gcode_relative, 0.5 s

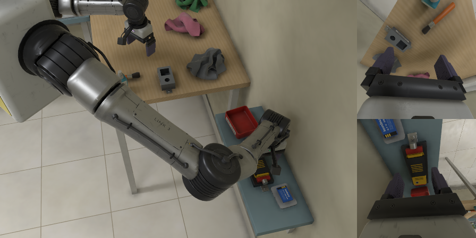R 415 -558 105, 0 0 -100, -82 58 0, 64. L 477 47 187, 0 0 -100, 0 100 0, 94. Base. Camera -227 -784 1133, 45 41 -79, 66 -75 -2

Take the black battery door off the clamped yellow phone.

T1 G91 G1 X8.5 Y10.5 Z-48.4 A-0.1 B0.0 C-1.0 S64.0
